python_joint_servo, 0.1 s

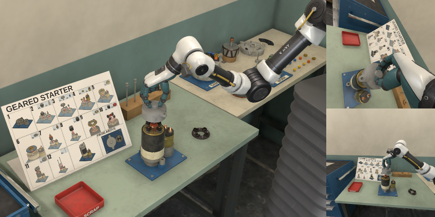R joints 26 15 100 0 -92 24, 535 -359 259, 0 0 -100, 89 -45 0, 18, tips 15 30 124, 23 64 125, 6 63 125, -10 42 56, -22 42 51. Torso joints 449. Base. Camera 1197 760 1107, -44 -71 -56, -86 50 5
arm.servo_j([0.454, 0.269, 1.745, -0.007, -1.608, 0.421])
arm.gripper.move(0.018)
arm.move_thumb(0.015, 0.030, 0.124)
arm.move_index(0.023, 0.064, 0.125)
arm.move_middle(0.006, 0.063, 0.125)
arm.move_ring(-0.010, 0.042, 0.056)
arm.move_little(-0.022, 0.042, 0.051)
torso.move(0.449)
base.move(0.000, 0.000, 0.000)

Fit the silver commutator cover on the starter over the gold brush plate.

arm.servo_j([0.435, 0.247, 1.727, -0.021, -1.570, 0.413])
arm.gripper.move(0.003)
arm.move_thumb(0.016, 0.042, 0.120)
arm.move_index(0.023, 0.058, 0.123)
arm.move_middle(0.006, 0.058, 0.123)
arm.move_ring(-0.011, 0.042, 0.056)
arm.move_little(-0.021, 0.042, 0.051)
